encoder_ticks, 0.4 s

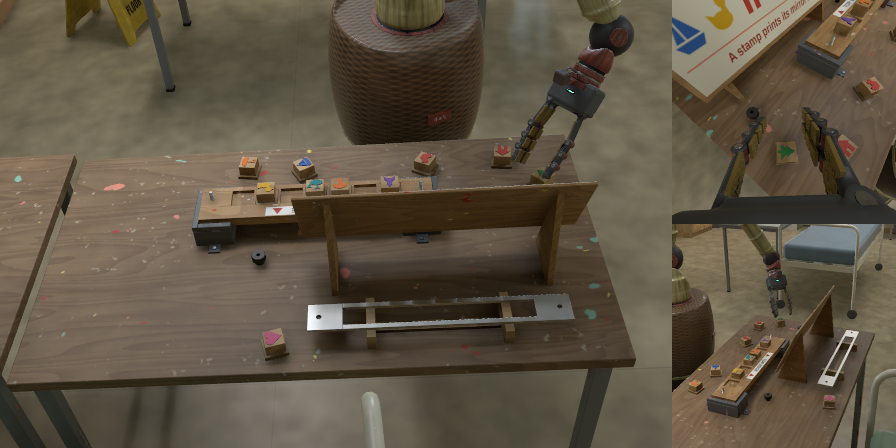R joints -27 2 69 76 -52 55 -42, 529 58 88, 21 -62 -76, -95 -33 1, 58. Torso joints 257. Base. Camera 1591 -682 1160, -69 20 -70, 34 94 -7
1735,2073,2833,2911,1451,2668,1573,58,257,0,0,2048

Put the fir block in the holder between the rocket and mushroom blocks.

1720,2080,2835,2908,1453,2669,1582,58,257,0,0,2048
